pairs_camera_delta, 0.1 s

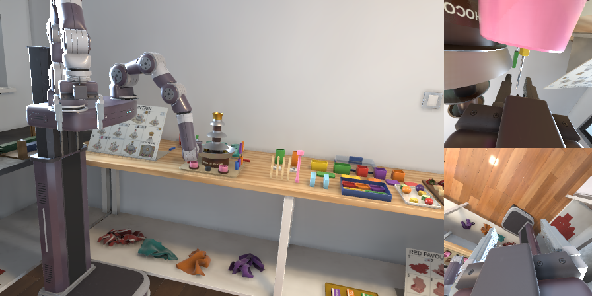R -399 -64 948, -6 96 26, -87 8 -48, 94. L -145 -31 1706, -2 -25 97, -100 -6 -4, 28. Base. Camera 1337, 6 -97 -25

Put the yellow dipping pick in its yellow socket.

R: position x=+0 y=+0 z=+0 | L: position x=+1 y=+4 z=-6 rotation rx=+0.0 ry=+0.0 rz=-0.1 | base forward=+0 left=+0 turn_left=+0.0
